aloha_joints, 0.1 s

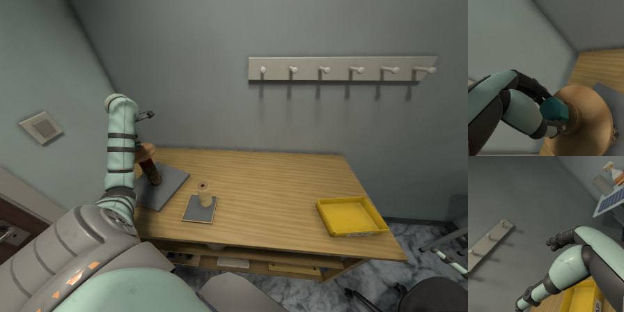R joints -13 25 4 130 29 -22 106, 429 -271 308, 68 72 11, 73 -68 -4, 81, tips 13 -10 103, 18 89 104, 3 90 105. L joints 14 47 46 97 56 -144 95, 292 691 293, -1 0 -100, -3 -100 0, 35, tips 13 -14 104, 17 -62 105, 3 -62 105. Torso joints 341. Base. Head 33 40. Camera 83 48 678, 62 42 -67, 54 -84 -2
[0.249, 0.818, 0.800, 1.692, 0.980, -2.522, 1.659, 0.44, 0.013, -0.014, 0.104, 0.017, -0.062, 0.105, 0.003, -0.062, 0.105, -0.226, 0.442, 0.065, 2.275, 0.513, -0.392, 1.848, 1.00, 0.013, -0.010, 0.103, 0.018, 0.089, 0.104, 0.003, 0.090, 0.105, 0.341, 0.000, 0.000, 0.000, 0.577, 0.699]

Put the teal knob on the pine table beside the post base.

[0.252, 0.822, 0.804, 1.692, 0.988, -2.526, 1.651, 0.25, 0.015, -0.031, 0.101, 0.017, -0.052, 0.103, 0.003, -0.056, 0.104, -0.227, 0.442, 0.065, 2.275, 0.513, -0.392, 1.848, 1.00, 0.013, -0.010, 0.103, 0.018, 0.089, 0.104, 0.003, 0.090, 0.105, 0.341, 0.000, 0.000, 0.000, 0.575, 0.699]
